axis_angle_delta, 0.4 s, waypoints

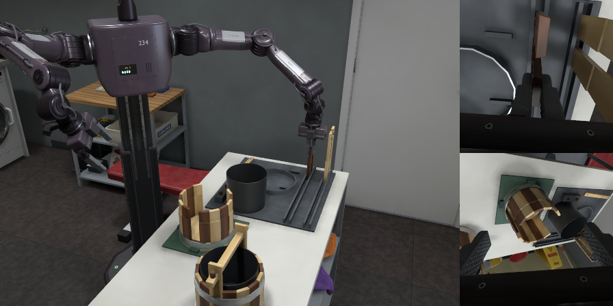R 537 -185 1216, -18 54 -82, -86 32 40, 110. L 343 664 963, 0 0 -100, 69 72 0, 9. Base. Camera 1727 -248 1778, -83 32 -45, 37 93 -1

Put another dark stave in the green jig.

right position: 0.0 0.1 0.0
left position: 0.9 -1.6 5.7; rotation: -0.05 0.07 -1.00 2.6; gripper: 0.0
base: 0.0 0.0 0.0
